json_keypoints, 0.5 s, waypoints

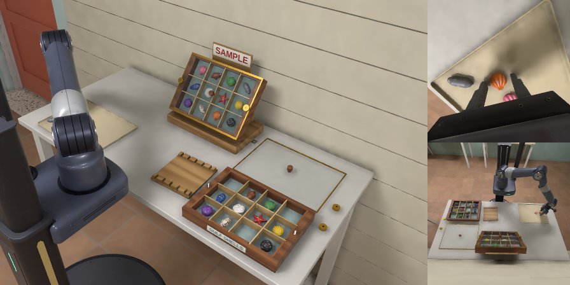R 370 514 821, 0 1 -100, 96 -27 0, 53. Base. Camera -460 -880 1840, 64 47 -61, 61 -79 3
{"arm": {"points": [369.8, 513.0, 940.7, 334.6, 523.4, 820.8, 404.5, 503.9, 820.6]}, "base": [0.0, 0.0, 0.000]}

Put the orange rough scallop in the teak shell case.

{"arm": {"points": [370.1, 512.2, 938.5, 344.9, 519.5, 818.6, 394.7, 506.0, 818.4]}, "base": [0.1, 0.0, 0.000]}
